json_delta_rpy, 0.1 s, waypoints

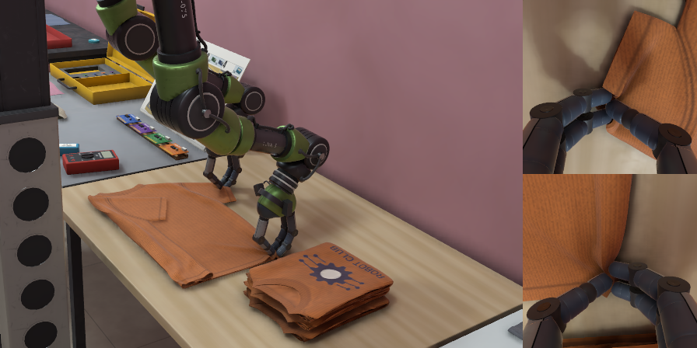R 379 -184 16, 1 0 -100, 100 1 1, 0, tips 0 -6 142, 12 8 145, -12 8 145. L 465 161 15, 3 0 -100, -100 -1 -3, 0, tips 0 5 141, 12 -7 144, -12 -4 143. Base. Camera -461 -1243 770, 55 74 -39, 81 -58 6

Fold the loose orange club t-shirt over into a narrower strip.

{"right": {"position": {"x": -1.2, "y": 0.2, "z": -1.0}, "thumb": {"thumb_x": 0.0, "thumb_y": 16.3, "thumb_z": -9.0}, "index": {"index_x": 0.0, "index_y": -14.8, "index_z": -7.0}, "middle": {"middle_x": 0.0, "middle_y": -13.7, "middle_z": -6.7}}, "left": {"position": {"x": -1.9, "y": -0.4, "z": -1.3}, "rotation": {"roll": 0.0, "pitch": 0.1, "yaw": 0.0}, "thumb": {"thumb_x": 0.0, "thumb_y": -12.9, "thumb_z": -6.9}, "index": {"index_x": 0.0, "index_y": 12.2, "index_z": -4.7}, "middle": {"middle_x": 0.0, "middle_y": 9.7, "middle_z": -3.8}}, "base": {"forward": 0.1, "left": 0.3, "turn_left": 0.0}}
